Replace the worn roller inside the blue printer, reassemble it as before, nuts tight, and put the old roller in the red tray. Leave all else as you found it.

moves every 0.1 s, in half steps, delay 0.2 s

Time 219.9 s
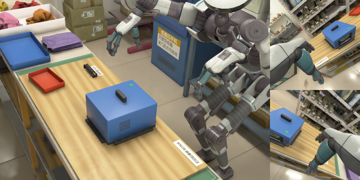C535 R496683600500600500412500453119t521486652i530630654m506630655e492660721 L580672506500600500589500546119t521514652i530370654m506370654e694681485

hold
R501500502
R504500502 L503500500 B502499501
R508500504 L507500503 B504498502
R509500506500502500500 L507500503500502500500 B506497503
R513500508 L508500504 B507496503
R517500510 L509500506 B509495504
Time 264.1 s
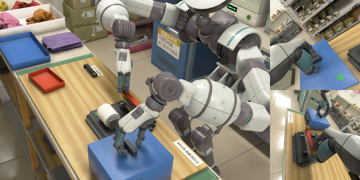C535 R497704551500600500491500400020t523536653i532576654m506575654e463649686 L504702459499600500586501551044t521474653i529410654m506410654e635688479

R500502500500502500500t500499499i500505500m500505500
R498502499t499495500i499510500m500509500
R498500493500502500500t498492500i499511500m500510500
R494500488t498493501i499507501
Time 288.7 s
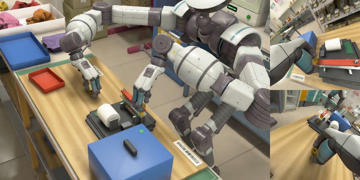C535 R455730579500600500565500424044t522526653i530590654m506590654e460682704 L516704521500600500552500586040t521473653i530412655m506412654e623675480

Lt500497500i499503500m500502500
L499500502t500495500i499506500m500505500
Lt500495500
Lt500495500i500506500m500505500
Lt500496500i500506500m500505500
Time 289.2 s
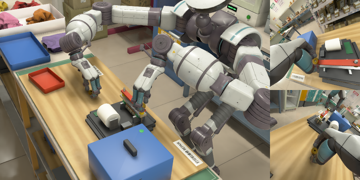C535 R455730579500600500565500424044t522526653i530590654m506590654e460682704 L516704521500600500552500586033t521469653i529415655m506415654e623675480

Lt500496500i500506500
Lt500496500i500501499m500505500
Lt500499500i500500499m500505500
Lt500501500m500505500
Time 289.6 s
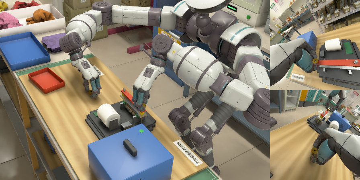C535 R455730579500600500565500424044t522526653i530590654m506590654e460682704 L516704521500600500552500586024t522465653i530420655m506421654e623675480

Lm500501500
Lt500494498i500504499
Lt501487497i500508498m500502498
Lt501484496i500510498m501504498
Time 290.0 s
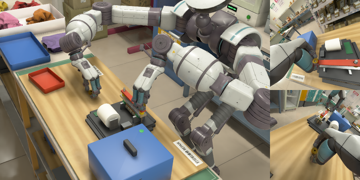C535 R455730579500600500565500424044t522526653i530590654m506590654e460682704 L516704521500600500552500586023t521465653i530419655m506424655e623675480

Lt501489497i500508498
L500500500t501490498
Lm500503499
hold
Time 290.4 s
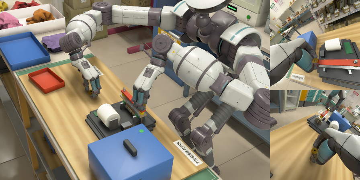C535 R455730579500600500565500424044t522526653i530590654m506590654e460682704 L516704521500600500552500586020t522462653i530420655m506424654e623675480

hold
hold
hold
hold
hold
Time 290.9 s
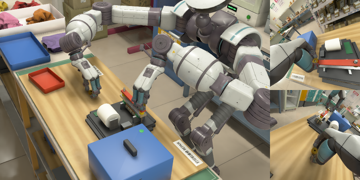C535 R455730579500600500565500424044t522526653i530590654m506590654e460682704 L516704521500600500552500586020t521463653i530420655m506424654e623675480

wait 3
L500496500
L500492500e503488500
L500488500e503486500
L500488500e500494500
L500488500
